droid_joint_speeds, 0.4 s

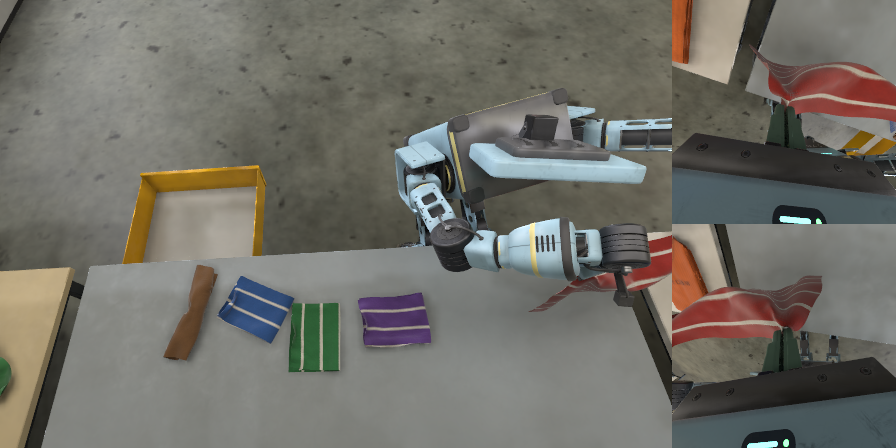R joints 153 15 -74 66 121 -107 67, 506 -34 1170, -5 31 -95, -2 -95 -31, 2. L joints 165 43 -94 72 127 -115 42, 503 283 1167, -6 -24 -97, 0 -97 24, 2. Torso joints 296. Base. Camera 627 -633 2000, -44 8 -89, 29 96 -5

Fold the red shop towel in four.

[-0.01, -0.03, -0.01, -0.04, -0.01, 0.00, -0.02, 1.00, -0.02, 0.00, -0.01, -0.03, -0.01, 0.00, -0.03, 1.00, 0.000, -0.194, -0.053, -0.209]
